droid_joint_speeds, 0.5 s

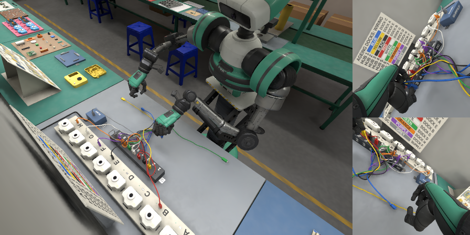R joints 18 58 -19 128 44 -73 32, 450 -230 99, -1 0 -100, 98 20 -1, 7, tips 18 31 107, 18 63 108, 6 43 74, -10 40 66, -22 39 60. L joints 21 13 -43 121 -23 -91 29, 472 66 93, 26 27 -93, -96 11 -24, 0, tips 17 -36 107, 19 -55 109, 7 -44 63, -10 -42 56, -22 -42 51. Torso joints 273. Base. Camera 721 516 796, -39 -55 -74, -85 52 6

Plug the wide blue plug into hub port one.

[0.00, 0.00, 0.00, 0.00, 0.00, 0.00, 0.00, 0.92, 0.000, 0.000, 0.000, 0.000, 0.000, 0.000, 0.000, 0.000, 0.000, 0.000, 0.000, 0.000, 0.000, 0.000, 0.000, 0.14, -0.18, 0.24, -0.28, -0.06, -0.46, 0.35, 1.00, 0.000, 0.000, 0.000, 0.000, 0.000, 0.000, 0.000, 0.000, 0.000, 0.000, 0.000, 0.000, 0.000, 0.000, 0.000, 0.001, 0.000, 0.000, 0.000]
